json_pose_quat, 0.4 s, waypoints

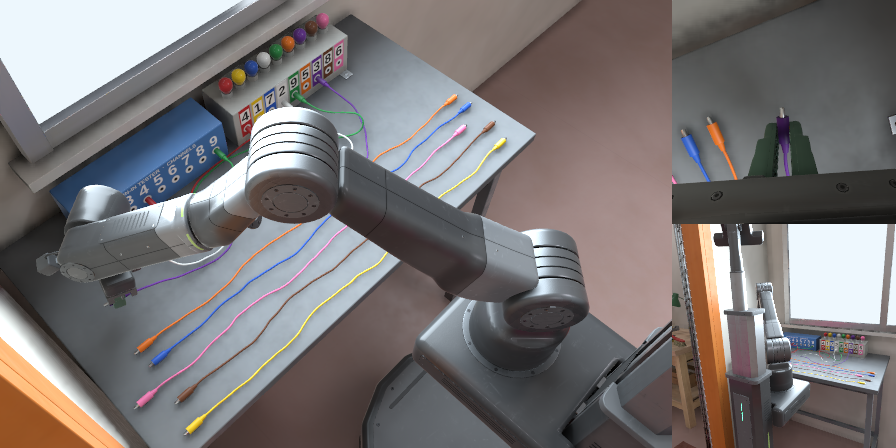R 580 437 853, 4 17 -98, 97 -25 0, 10. Base. Camera -32 518 1847, 38 -38 -84, -71 -71 0
{"arm": {"position": [0.580, 0.437, 0.853], "rotation": [0.053, -0.789, -0.608, -0.069], "gripper": 0.010}, "base": [0.000, 0.000, 0.000]}

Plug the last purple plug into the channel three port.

{"arm": {"position": [0.613, 0.395, 0.893], "rotation": [0.040, -0.889, -0.449, -0.076], "gripper": 0.000}}
